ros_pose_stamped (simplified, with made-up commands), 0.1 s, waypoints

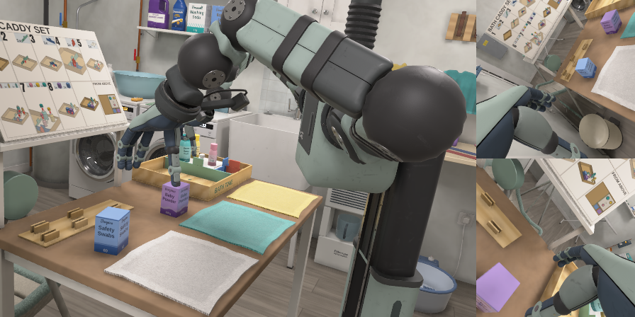R 426 -283 182, 0 -1 -100, 90 -44 0, 77, tips 12 -5 104, 20 84 105, 6 84 105, -8 34 55. L 408 276 285, 0 0 -100, -76 64 0, 81, tips 13 10 103, 18 -89 104, 3 -89 105, -11 -90 102. Base. Camera 309 889 480, -4 -97 -25, -99 1 12
right_pose: {position: {x: 0.4258, y: -0.2832, z: 0.1816}, orientation: {x: 0.849, y: 0.528, z: -0.004, w: 0.004}}
right_gripper: {position: 0.0765}
right_thumb: {thumb_x: 0.0121, thumb_y: -0.0054, thumb_z: 0.1043}
right_index: {index_x: 0.0201, index_y: 0.0839, index_z: 0.1051}
right_middle: {middle_x: 0.0056, middle_y: 0.0835, middle_z: 0.1050}
right_ring: {ring_x: -0.0083, ring_y: 0.0336, ring_z: 0.0555}
left_pose: {position: {x: 0.4084, y: 0.2760, z: 0.2848}, orientation: {x: -0.422, y: 0.907, z: 0.001, w: 0.000}}
left_gripper: {position: 0.0806}
left_thumb: {thumb_x: 0.0126, thumb_y: 0.0103, thumb_z: 0.1033}
left_index: {index_x: 0.0177, index_y: -0.0890, index_z: 0.1043}
left_middle: {middle_x: 0.0034, middle_y: -0.0895, middle_z: 0.1053}
left_ring: {ring_x: -0.0106, ring_y: -0.0901, ring_z: 0.1021}
base: {forward: 0.0000, left: 0.0000, turn_left: 0.000}

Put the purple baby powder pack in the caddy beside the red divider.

right_pose: {position: {x: 0.4235, y: -0.2594, z: 0.1712}, orientation: {x: 0.857, y: 0.515, z: -0.008, w: 0.005}}
right_gripper: {position: 0.0779}
right_thumb: {thumb_x: 0.0122, thumb_y: -0.0053, thumb_z: 0.1043}
right_index: {index_x: 0.0200, index_y: 0.0831, index_z: 0.1051}
right_middle: {middle_x: 0.0056, middle_y: 0.0845, middle_z: 0.1050}
right_ring: {ring_x: -0.0084, ring_y: 0.0336, ring_z: 0.0556}
left_pose: {position: {x: 0.4086, y: 0.2760, z: 0.2847}, orientation: {x: -0.422, y: 0.907, z: 0.001, w: 0.000}}
base: {forward: -0.0003, left: 0.0001, turn_left: 0.000}
